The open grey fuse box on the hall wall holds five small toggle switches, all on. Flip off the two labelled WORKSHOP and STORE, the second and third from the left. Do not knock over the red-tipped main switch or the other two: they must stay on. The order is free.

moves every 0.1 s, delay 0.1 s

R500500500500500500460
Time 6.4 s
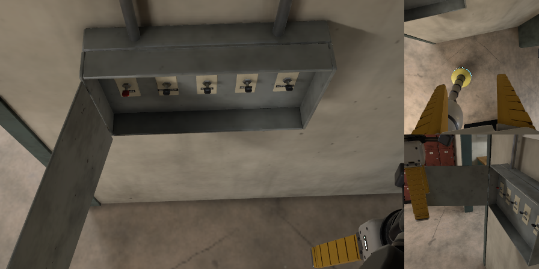C567 R561668269500600500600500504111e493581184

R495503507503500500460
R489508517507500500460
R481512528511500500460
R474516537514500501460
R471518540516500501460
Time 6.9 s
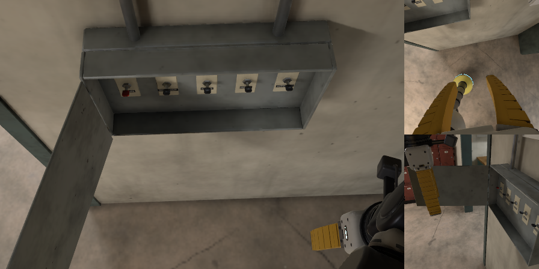C567 R553673280500599514600500503070e492581184

R471519542517500501460
R471518541518500501460
R470518542518500501470
R470518542518500501500
R470519542518500501500
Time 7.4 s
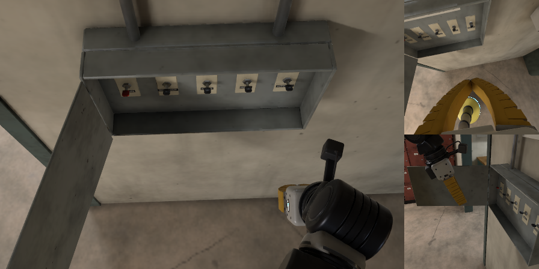C567 R539682300499591541600499503000e491581185

R470518541518500502500
R470518542518500502500
R471518542517500501500
R471518543517499501500
R471517543517499501500
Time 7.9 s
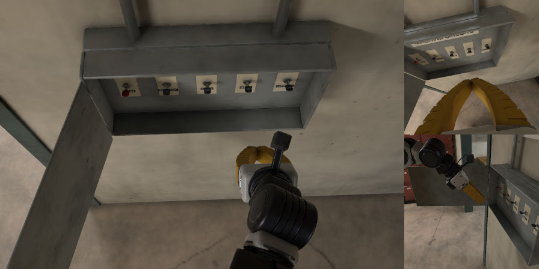C567 R522693325498572569600500503000e494585200

R472517542517500501500
R472516542517500501500
R472516543517500501500
R476515540515500501500
R482512531512500500500
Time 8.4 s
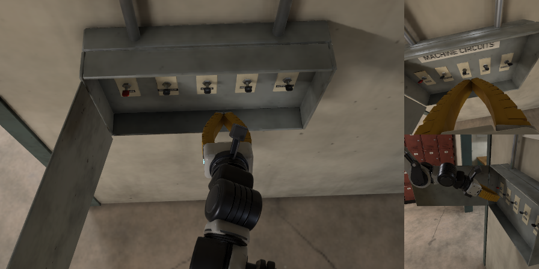C567 R509701346498551586600500503000e495593219

R488507519508500500500
R495502507
hold
hold
R500500503
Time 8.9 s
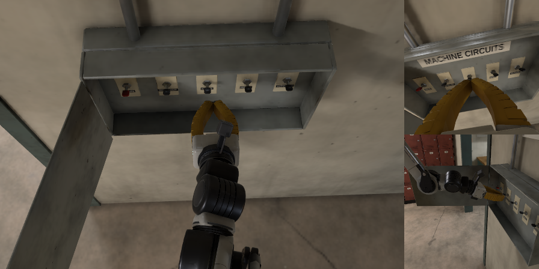C567 R505703352498543590600500502000e494600229

R498502514500499500500
R495504525
R494508532
R493510532501499500500
R495511524
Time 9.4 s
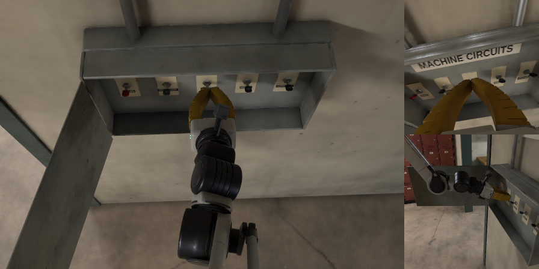C567 R503706364497543590600500504000e494604234

R497511515
R499512507
R499514503
R500514501
R500512500
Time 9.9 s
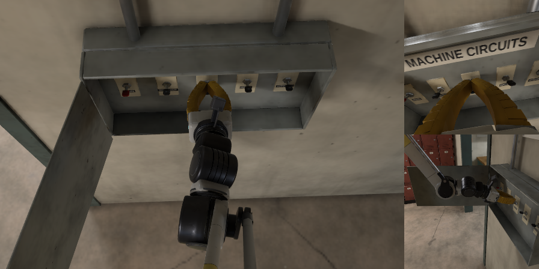C567 R502712370496542591600500504000e494611241

R500507499
R497501498
R489493495
R480486494
R470482494
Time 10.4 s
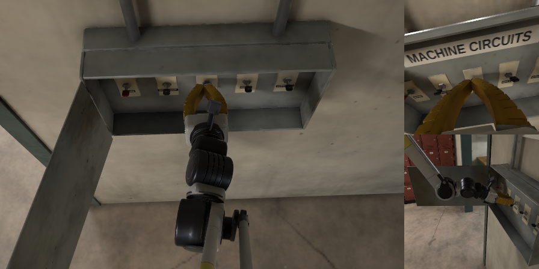C567 R497712368496542591600500504000e492610241

R463482496
R461487499
R465495502
R476504504
R486510504
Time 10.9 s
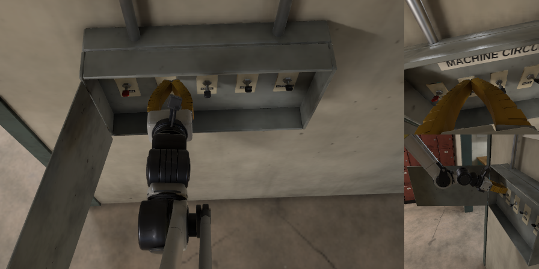C567 R480707368496542591600500504000e484606237

R494514503500500501500
R499514501
R500513500
R500511500
R500507501
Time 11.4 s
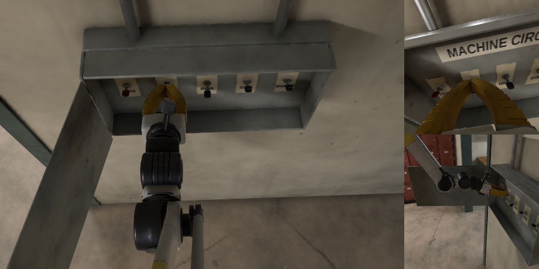C567 R478713368496542591600500504000e482611242

hold
hold
R500500499
R500500498
R500497488
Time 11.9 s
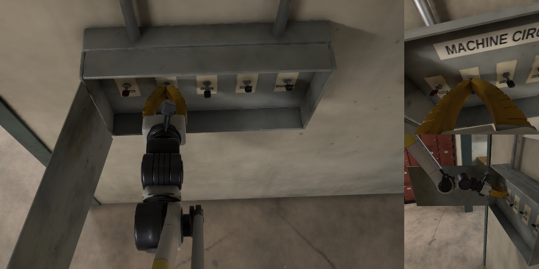C567 R478715368496542591600500504000e482612243

R501492475499500499540
R502487461497500499540
R502484452495500500540
R502483450492501500540
R502483451490500499540
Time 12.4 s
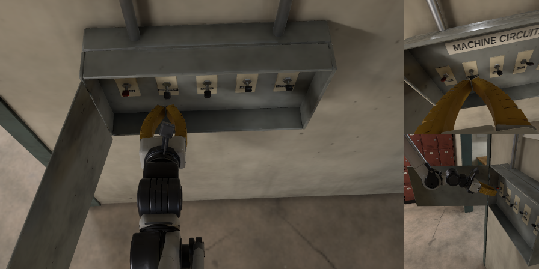C567 R479709350497547588600500504012e482602233

R502484456490500499540
R502487465492500500540
R501491476494500500540
R501495487496500500529
R500498494
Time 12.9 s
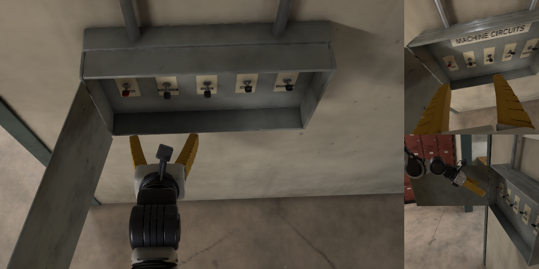C567 R479702331497559581600500504104e483589212

R500500498499500500500
R500500500
hold
hold
hold
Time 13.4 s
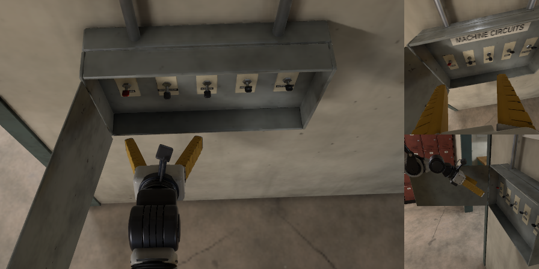C567 R479702330497560580600500504111e483588210

hold
hold
hold
hold
hold
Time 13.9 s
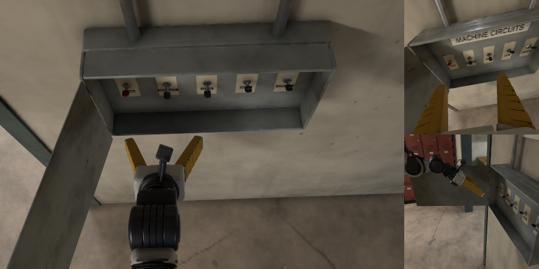C567 R479702330497560580600500504111e483588210

hold
hold
hold
hold
hold
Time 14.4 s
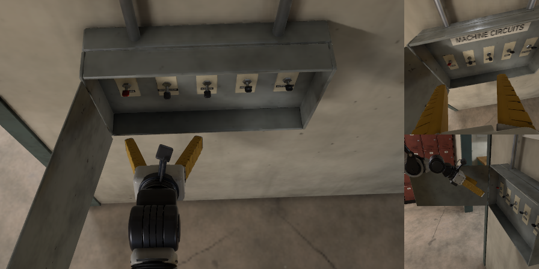C567 R479702330497560580600500504111e483588210

done
